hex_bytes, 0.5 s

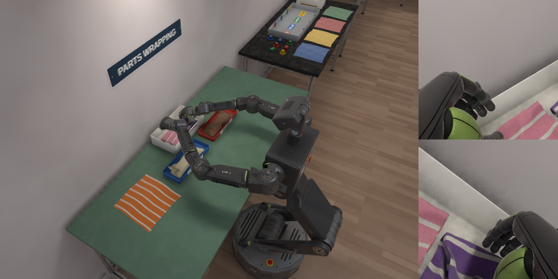R -180 1368 1463, -22 96 14, -82 -26 52, 42, tips 15 18 124, 21 74 125, 4 74 126, -13 74 121, -28 76 109. L -253 1263 1292, -5 93 36, 77 26 -58, 29, tips 15 -25 124, 21 -69 125, 4 -69 125, -13 -69 122, -28 -71 109. Base. Camera 1407, -1 73 69, 100 1 0

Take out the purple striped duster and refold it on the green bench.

7F18A87DE7BF7FF800949800800800800800800800800800800800800800800800800800800800800800B29800800800800800800800800800800800800800800800800800800
